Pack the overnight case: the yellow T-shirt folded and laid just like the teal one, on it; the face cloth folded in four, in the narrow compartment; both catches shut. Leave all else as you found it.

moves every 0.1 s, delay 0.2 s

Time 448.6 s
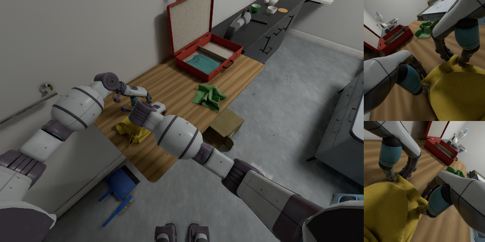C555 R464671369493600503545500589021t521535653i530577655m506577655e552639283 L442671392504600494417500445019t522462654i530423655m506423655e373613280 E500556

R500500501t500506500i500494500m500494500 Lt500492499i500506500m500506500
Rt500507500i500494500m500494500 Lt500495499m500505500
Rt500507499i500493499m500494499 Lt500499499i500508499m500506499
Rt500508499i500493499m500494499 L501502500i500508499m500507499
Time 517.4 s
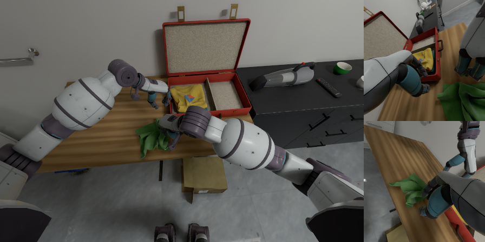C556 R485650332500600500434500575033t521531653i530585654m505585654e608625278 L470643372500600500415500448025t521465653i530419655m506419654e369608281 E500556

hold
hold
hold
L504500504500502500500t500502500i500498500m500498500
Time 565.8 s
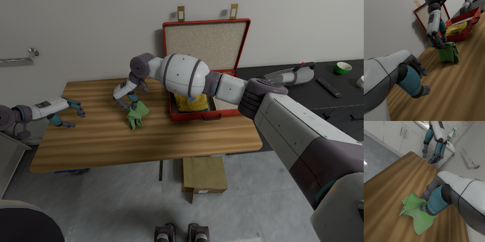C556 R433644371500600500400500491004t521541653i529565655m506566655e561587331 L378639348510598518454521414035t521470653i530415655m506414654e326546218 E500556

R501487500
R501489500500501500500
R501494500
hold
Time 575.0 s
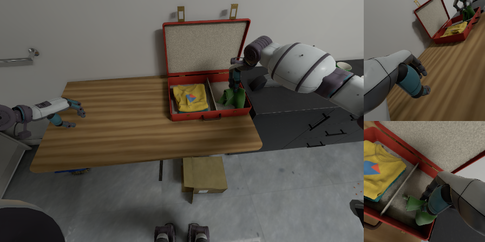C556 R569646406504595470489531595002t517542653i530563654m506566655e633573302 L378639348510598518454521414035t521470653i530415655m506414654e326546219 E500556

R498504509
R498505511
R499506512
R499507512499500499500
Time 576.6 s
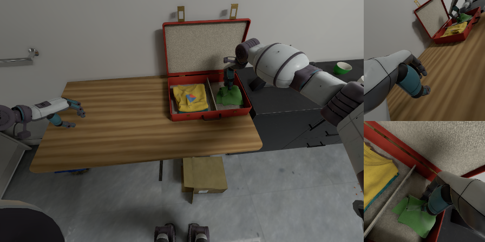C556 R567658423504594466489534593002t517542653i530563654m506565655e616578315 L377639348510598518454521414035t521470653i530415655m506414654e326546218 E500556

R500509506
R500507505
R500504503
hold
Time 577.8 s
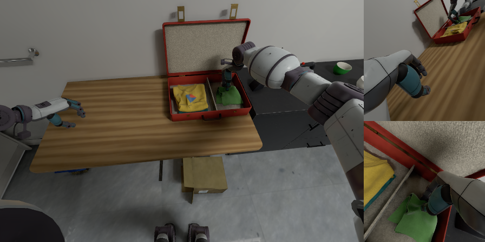C556 R566664427503594466492534594002t516542653i530563654m506565655e610580318 L377639348510598518454521414035t521470653i530415655m506414654e326546219 E500556

R498502502499506499500
R497502502499506500500
R497502502500506500500
R498503501500506500500
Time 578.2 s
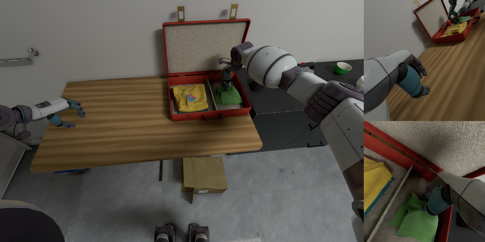C556 R565665428500593464500536593002t516542653i530563654m506566655e608581319 L377639348510598518454521414035t521470653i530415655m506414654e326546219 E500556

R498502501499505500500
R498501501499505500500
R498501501499504500500
R499502501500504500500
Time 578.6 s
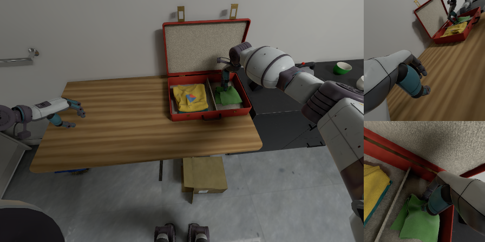C555 R564666428497593463507537593002t516542653i530563654m506566655e606581320 L377639348510598518454521414035t521470653i530415655m506414654e326546219 E500556

hold
hold
hold
R499500500
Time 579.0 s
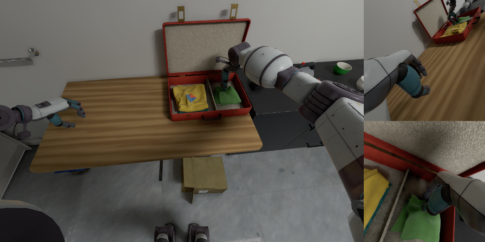C556 R563666429495593463512537592002t516542653i530562654m506565654e605582320 L378639348510598518454521414035t521470653i530415655m506414654e326546219 E500556

R498500499500501500500
R497500499500502500500
R497500499500502500500
R496500499500502500500
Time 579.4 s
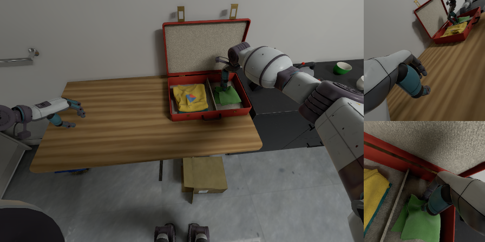C556 R563666429495593463512537592002t516542653i530562654m506566654e605582320 L377639348510598518454521414035t521470653i530415655m506414654e326546219 E500556

R495500498500503500500
R495500498500503500500
R496500499500503500500
R496500499e499496502
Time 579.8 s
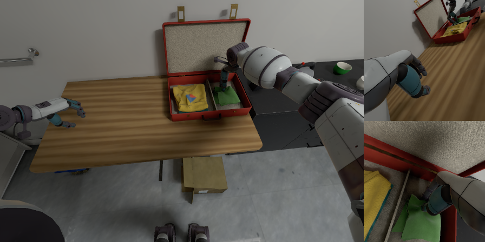C556 R561666428494593463515537591002t516542653i530562654m506566654e605582320 L377639348510598518454521414035t521470653i530415655m506414654e326546219 E500556

R496500499500502500500e499496502
R496499499500503500500e499498501
R496501498e499502500
R496500499500502500500
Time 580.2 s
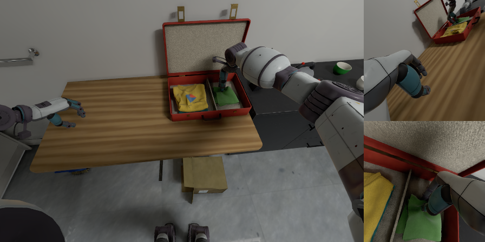C556 R560666428492593464518537591002t516542653i530562654m506566655e605581321 L378639348510598518454521414035t521470653i530415655m506414654e326546219 E500556

R497499500
hold
hold
hold
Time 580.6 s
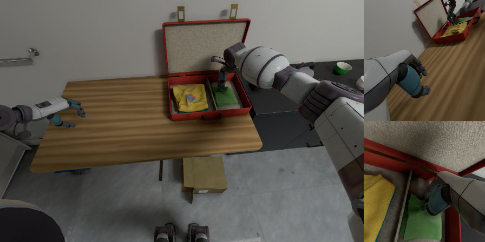C556 R558666427491593464521537590002t516542653i530562654m506566655e605582320 L377639348510598518454521414035t521470653i530415655m506414654e326546219 E500556

R501500500t507514496i500494498m501497498
R502500500t506502499i500508501m500508500
Rt506489500i500521502m500518500
R502500501t505484500i500525500m500522500
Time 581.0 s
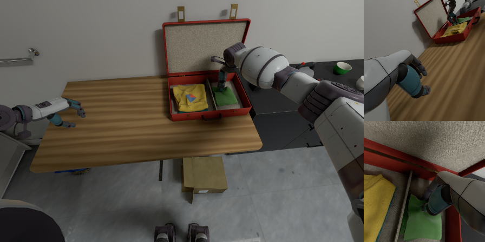C556 R558666427491593464521537590002t516542653i530563654m506566654e605582320 L377639348510598518454521414035t521470653i530415655m506414654e326546219 E500556

Rt503481500i500522499m500517500
Rt500490500i500512499m500510500
R500500500t500497500i500504500
hold
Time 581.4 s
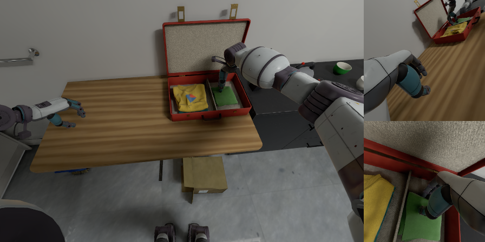C556 R559666427491593464521537590038t522528653i530586655m506587654e605582320 L377639348510598518454521414035t521470653i530415655m506414654e326546219 E500556

R501499500
hold
R500499501
R500499501
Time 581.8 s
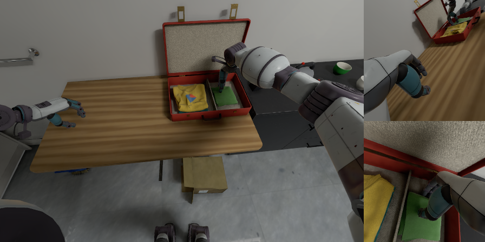C556 R559666427491593464521537590045t522525653i530590655m506591654e605582320 L378639348510598518454521414035t521470653i530415655m506414654e326546219 E500556

hold
R500498500
R500498500501500499500
R500496501
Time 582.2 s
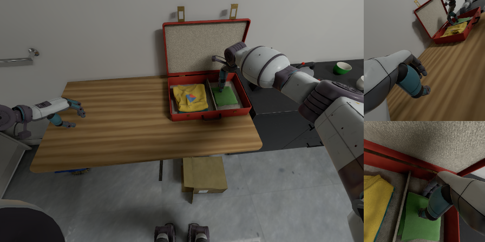C556 R559666428491593464521537590045t522525653i530590655m506591654e605581320 L378639348510598518454521414035t521470653i530415655m506414654e326546219 E500556

R501495501502499499500
R501494501502499500500
R501493501503499500500
R500492501503499500500
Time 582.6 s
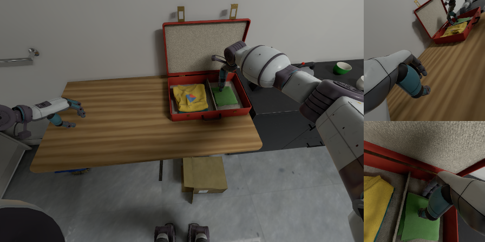C556 R559664428492593465521536591045t522525653i530590655m506591654e606581320 L378639348510598518454521414035t521470653i530415655m506414654e326546219 E500556

R500491501502498499500
R500490500502498499500
R500490500503498500500
R501489499505497500500
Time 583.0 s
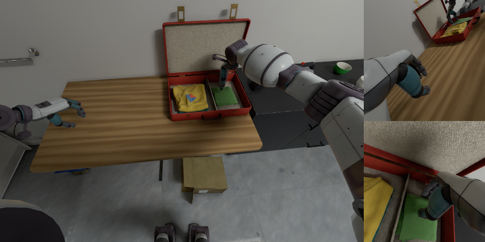C555 R559661429494595469519532593045t522525653i530590655m506591654e608580319 L377639348510598518454521414035t521470653i530415655m506414654e326546219 E500556

R501488498506496500500
R501487497506496499500
R501486497505496499500
R501485497505496500500
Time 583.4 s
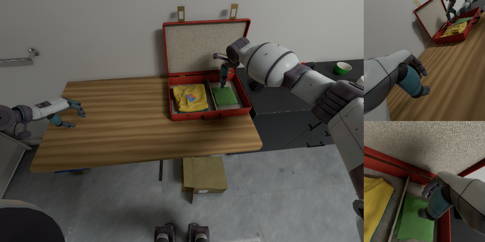C556 R560656429496597475516526595045t522525653i530590655m506591654e613579317 L378639348510598518454521414035t521470653i530415655m506414654e326546219 E500556

R501483497505496500500e516492493
R502483496505496500500e516491493
R502482496505496500500
R502480496505496500500
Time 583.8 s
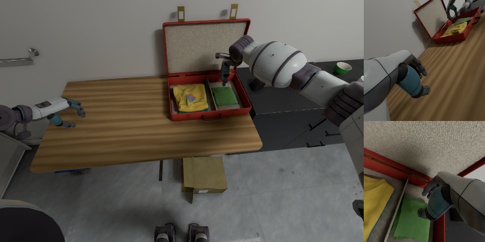C556 R560650428498598482510518598045t522525653i530590655m506591654e619577314 L378639348510598518454521414035t521470653i530415655m506414654e326546219 E500556

R502480495505496499500
R501481495505496499500
R501487497
R500495499501499501500
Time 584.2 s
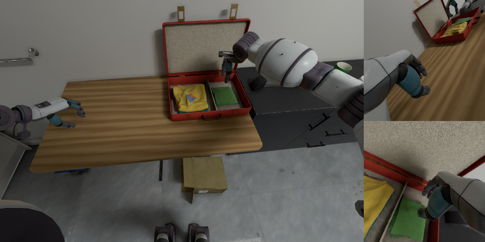C555 R561642426500599490505510599045t522525653i530590655m506591654e625574310 L377639348510598518454521414035t521470653i530415655m506414654e326546219 E500556

hold
R500501500500500500500
hold
R500500500
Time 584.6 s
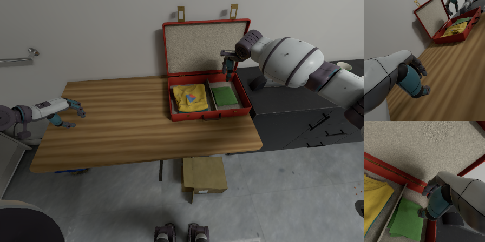C555 R561639425500600493502507600045t522525653i530590655m506591654e627573308 L377639348510598518454521414035t521470653i530415655m506414654e326546219 E500556

R500499500t500499500i500502500m500501500
R498494500501500500500t500495500i500505500m500505500
R497489500502499500500t500492500i500508500m500508500
R495485500503499500500i500507500
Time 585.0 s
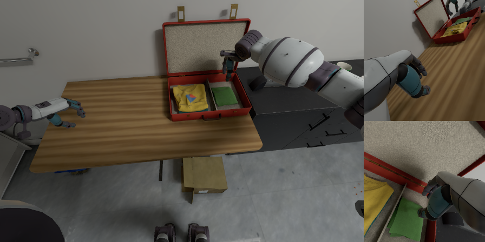C555 R561639425500600493502507600046t522525653i530591655m506591654e627573308 L377639348510598518454521414035t521470653i530415655m506414654e326546219 E500556

R495483499503499500500
R494482499503499500500
R494481500503499500500e504492499
R493480501504498500500e503491500
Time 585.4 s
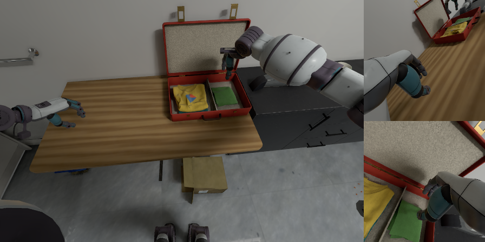C556 R560633425500600497501503600061t521518653i530599655m506599654e628571308 L378639348510598518454521414035t521470653i530415655m506414654e326546219 E500556

R493478501504498500500
R492478501504498501500
R492478501504499501500
R491476502505499500500
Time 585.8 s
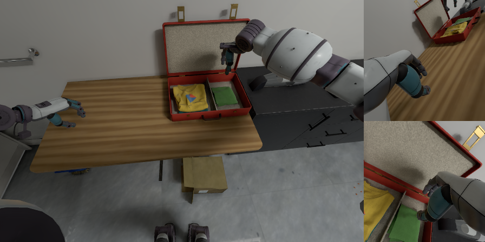C556 R557624426500600502499498600061t522517653i530599655m506599654e630569308 L378639348510598518453521414035t521470653i530415655m506414654e326546219 E500556

R491475503505498500500
R490475503505498500500
R490476503505498500500
R490475503505498500500e500491504
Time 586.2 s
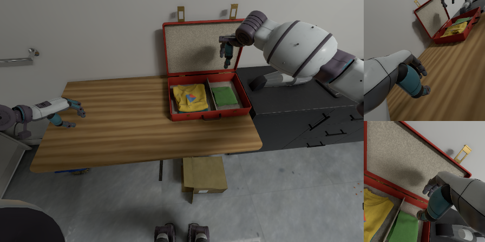C556 R553615427500600509497491600061t522517653i530599655m506599654e630567308 L377639348510598518454521414035t521470653i530415655m506414654e326546219 E500556

R490475504505498500500e500490504
R489473505505499500500
R488473506504499501500
R487471508504498501500
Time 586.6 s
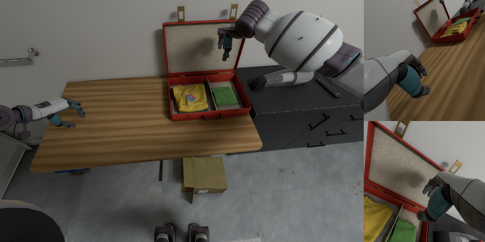C556 R549604428499599516494484599061t522517653i530599655m506599654e630563309 L377639348510598518454521414035t521470653i530415655m506414654e326546219 E500556

R486471509504498500500
R485469511504499500500
R485469512504499500500e490488511
R486472514504499501500e490489511
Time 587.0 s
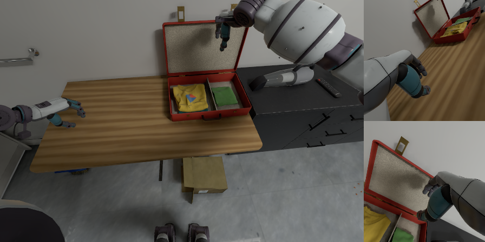C556 R544592432498598522492478597061t522517653i530599655m506599654e628561312 L377639348510598518454521414035t521470653i530415655m506414654e326546219 E500556

R487475515505499501500e489491511
R487480516504499500500
R488482517505498500500
R490487518504499500500
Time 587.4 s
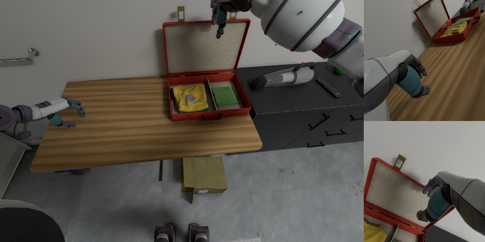C555 R538580438497596528491472596061t522517653i530599655m506599654e623557317 L378639348510598518454521414035t521470653i530415655m506414654e326546219 E500556

R491494519504499501500
R492497523
R493500526
R493501527
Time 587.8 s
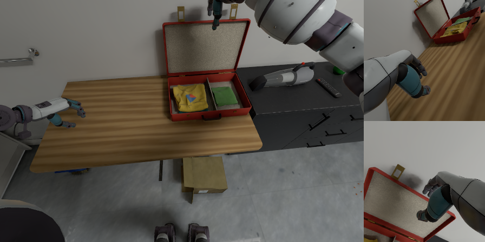C556 R533575445496594533489467594061t522517653i530599655m506599654e618555322 L378639348510598518454521414035t521470653i530415655m506414654e326546219 E500556

R494502526e481495512
R496503519
R498504512
R499511506
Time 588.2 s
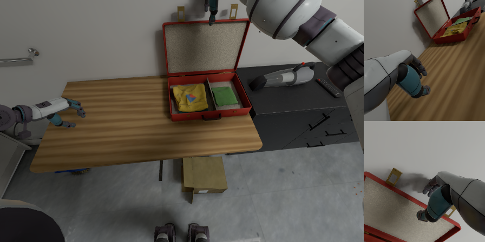C556 R530575456496594533489467594061t522517653i530599655m506599654e609555327 L377639348510598518454521414035t521470653i530415655m506414654e326546219 E500556

R500516505
R500519504
R500521503
R500521501
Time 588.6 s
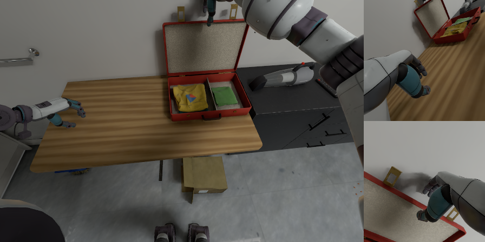C555 R530579460496594533489466594061t522517653i530599655m506599654e606556328 L377639348510598518453521414035t521470653i530415655m506414654e326546219 E500556

R500519500
R500511500
hold
hold
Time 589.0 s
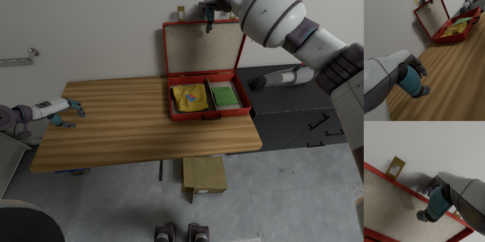C556 R530588461496594534489466593061t522517653i530599655m506599654e606560328 L377639348510598518454521414035t521470653i530415655m506414654e326546219 E500556

hold
R501500496501500500500t500505500i500496500m500496500
R501500491t500506500i500493500m500493500
R502500488502500500500t500506500i500490500m500490500
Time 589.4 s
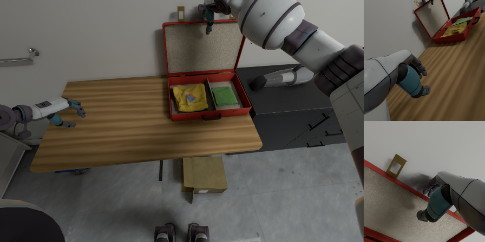C556 R530589461496594534489466593061t522517653i530599655m506599654e606561328 L378639348510598518454521414035t521470653i530415655m506414654e326546219 E500556

R502499487502500500500t500504500i500494500m500495500e512500493
R502499487502500500500t500503500i500495500m500496500
R502498486502500500500t500503500i500499500m500499500
R501500484502500501500t500503500
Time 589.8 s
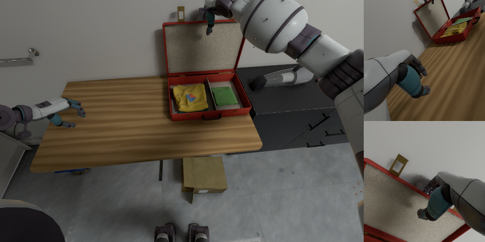C556 R530589457496593536489464593047t522523653i530591655m506591655e610562325 L377639348510598518454521414035t521470653i530415655m506414654e326546219 E500556

R501500483503500501500t500501500i500497500m500499500
R502501482503500500500t500504499i500494499m500497499
R502501481503500500500t500509498i500491498m500496498
R503502480503500500500t500511498i500491498m500496499
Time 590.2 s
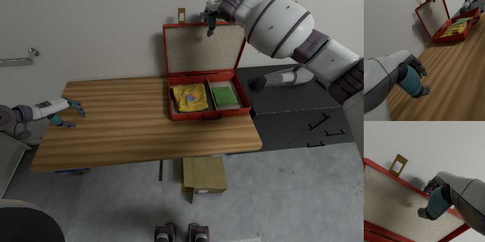C556 R531588451495592540490460591044t522526653i530590655m506590655e615564321 L378639348510598518454521414035t521470653i530415655m506414654e326546219 E500556

R502504479503500501500t500507499i500494499
R503503479503499501500t499495502i500506501m500501501e516505487
R503504478504499500500i500508501m500502501e516505486
R503504478504500500500i500509502e515507486
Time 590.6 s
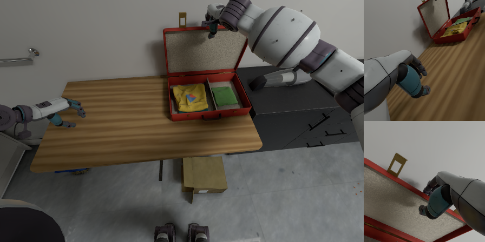C556 R532589443495590544490455589028t522536651i530581653m506586653e621567316 L378639348510598518454521414035t521470653i530415655m506414654e326546219 E500556

R502506477504500501500t500497500e513509485
R502508477503500501500i499500500
R502507477504500500500i500497499
R503509477504500500500
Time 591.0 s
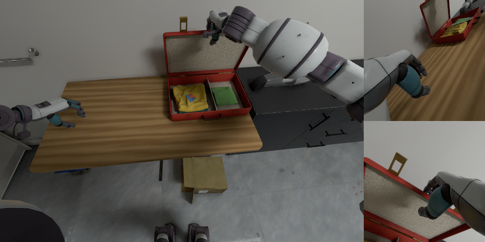C556 R533590433494587549490450586041t521529653i530591655m506589655e627570309 L377639348510598518454521414035t521470653i530415655m506414654e326546218 E500556

R502511477504500501500
R503511477504500501500
R503512477504500500500e511508483
R503512478504500500500
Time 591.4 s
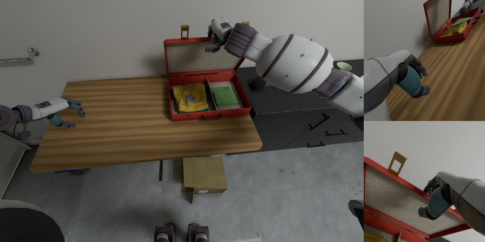C556 R534594424494584554491445583040t521528653i530589655m506588655e632575303 L378639348510598518454521414035t521470653i530415655m506414654e326546219 E500556

R502513479504500501500
R502516479504500501500
R502515479504500500500
R502515480504500500500
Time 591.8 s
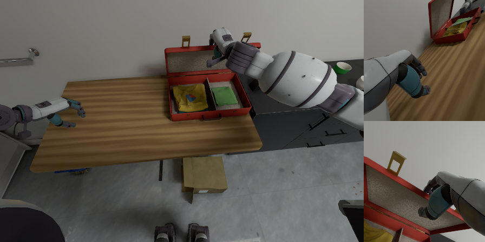C555 R535598415493580559491440580040t521528653i530588655m506588655e637579295 L378639348510598518454521414035t521470653i530415655m506414654e326546219 E500556

R502516481504500501500
R502517482504500501500e507509484
R502517483504500500500
R502517483504500500500
